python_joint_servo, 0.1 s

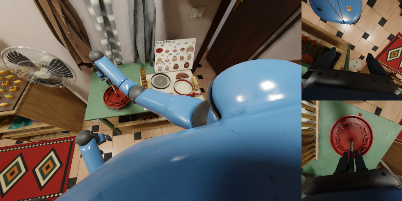R joints -21 51 58 0 -109 12, 659 3 232, 0 0 -100, -14 99 0, 23. L joints 1 -17 127 0 -110 -1, 319 220 73, 0 0 -100, 0 100 0, 94. Torso joints 678. Base. Head -28 61. Camera 88 -31 826, 43 -23 -87, -47 -88 0
right.servo_j([-0.361, 0.895, 1.019, 0.000, -1.911, 0.217])
right.gripper.move(0.023)
left.servo_j([0.017, -0.303, 2.216, 0.001, -1.912, -0.020])
left.gripper.move(0.094)
torso.move(0.678)
base.move(0.000, 0.000, 0.000)
head.move(-0.494, 1.060)

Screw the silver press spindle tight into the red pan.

right.servo_j([-0.359, 0.895, 1.019, 0.002, -1.911, -0.261])
